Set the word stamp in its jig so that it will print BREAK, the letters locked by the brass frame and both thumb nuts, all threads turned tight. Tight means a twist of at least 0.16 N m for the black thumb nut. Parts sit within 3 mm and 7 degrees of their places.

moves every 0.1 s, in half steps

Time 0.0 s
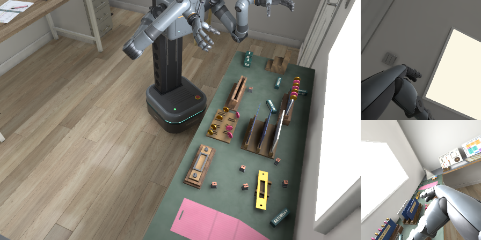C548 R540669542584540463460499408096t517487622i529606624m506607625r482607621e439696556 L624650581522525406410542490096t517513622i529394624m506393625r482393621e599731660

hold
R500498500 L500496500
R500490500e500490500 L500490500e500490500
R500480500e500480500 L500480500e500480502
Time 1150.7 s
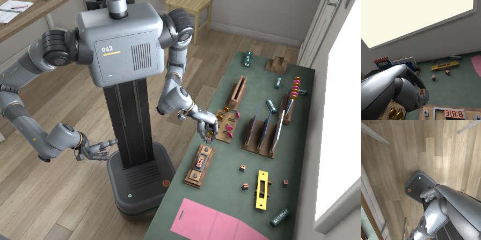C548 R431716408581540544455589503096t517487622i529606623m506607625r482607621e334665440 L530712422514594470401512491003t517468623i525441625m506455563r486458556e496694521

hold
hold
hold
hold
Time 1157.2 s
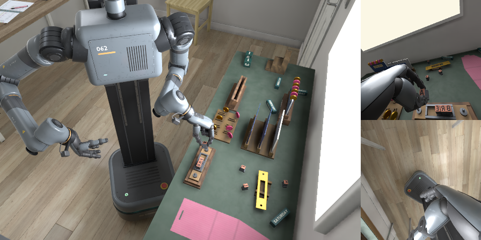C548 R420716410586540532455589509096t517487622i529606623m506607625r482607621e328665456 L525712415512594469401512499003t517468623i525441625m506455563r486458556e499692516

Lt503484495i499515495 B500500479
hold
R504500499 L502500502
hold
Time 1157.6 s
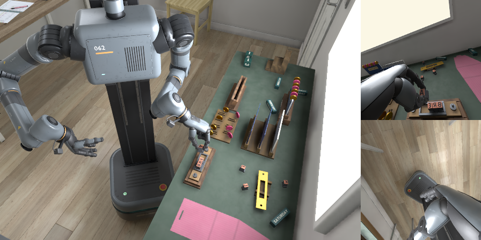C548 R417716411587540528456589511096t517487622i529606623m506607625r482607621e327665460 L522712412511594469401512502003t516467623i525440625m506455563r486458556e500692514

hold
L500500500
hold
hold
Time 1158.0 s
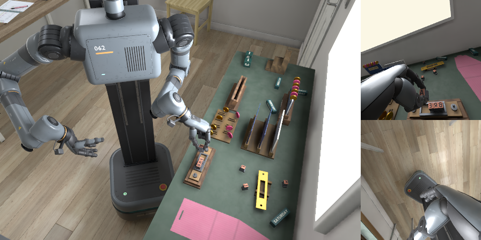C548 R418716411587540529456589511096t517487622i529606623m506607625r482607621e328665460 L522712412511594469401512502003t516467623i525440625m506455563r486458556e500692514

L492498492500504500500
L484496483500506500500
L481498478500508500500
L481502480500508500500e516508482
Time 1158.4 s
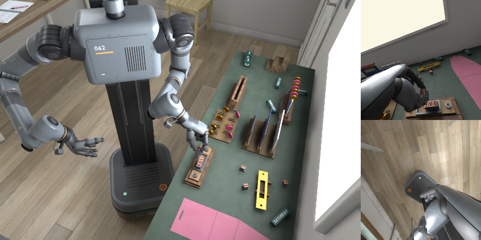C548 R418716411587540529456589511096t517487622i529606623m506607625r482607621e328665460 L519711408510594468401512507003t516467623i525440625m506455563r486458556e500693512

L487504489e520504489
L497502497
hold
hold
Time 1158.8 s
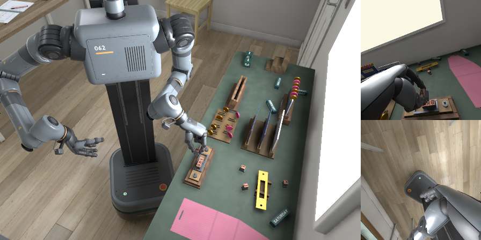C548 R418716411587540529456589511096t517487622i529606623m506607625r482607621e328665460 L518712408509594468401512508003t516467623i525440625m506455563r486458556e503694510

B500500502
B500500512
B500500529
R502500500 B500500546
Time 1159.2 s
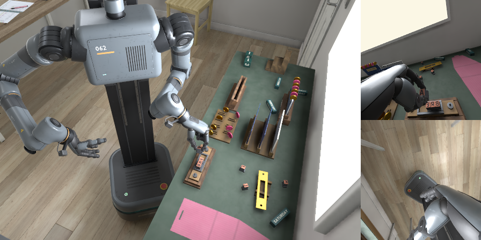C548 R422716410586540533455589508096t517487622i529606623m506607625r482607621e329665456 L522712412511594469401512502003t516467623i525440625m506455563r486458556e502694512

L502500502 B500500553
B500500547
B500500531
B500500512
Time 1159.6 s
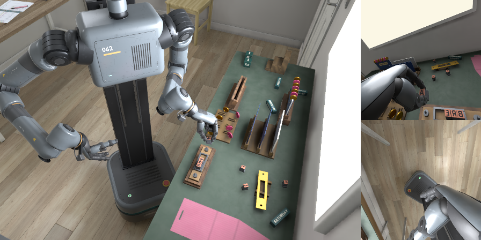C548 R432716408581540544454589503096t517487622i529606623m506607625r482607621e334665440 L531712423515594470401512490003t516467623i525440625m506455563r486458556e497694521

L498498498
hold
hold
hold
